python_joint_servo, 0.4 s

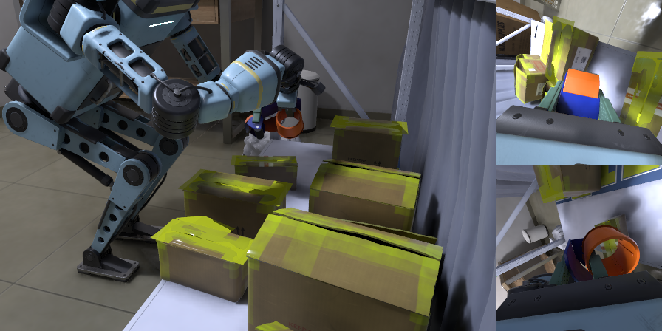R joints 99 22 -58 91 81 -68 -127, 590 26 576, 1 70 -71, 2 -71 -70, 33. L joints 69 13 -34 109 59 -85 51, 502 -18 532, 1 -71 -70, -1 70 -71, 58. Torso joints 112. Base. Camera 731 -1129 899, -21 89 -40, 97 23 0
right.servo_j([1.719, 0.383, -1.013, 1.593, 1.420, -1.181, -2.224])
right.gripper.move(0.033)
left.servo_j([1.198, 0.231, -0.599, 1.899, 1.027, -1.489, 0.893])
left.gripper.move(0.058)
torso.move(0.112)
base.move(0.000, 0.000, 0.000)

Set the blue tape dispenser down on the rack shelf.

right.servo_j([1.716, 0.380, -1.012, 1.598, 1.420, -1.176, -2.195])
right.gripper.move(0.000)
left.servo_j([1.206, 0.227, -0.607, 1.896, 1.023, -1.493, 0.894])
left.gripper.move(0.087)
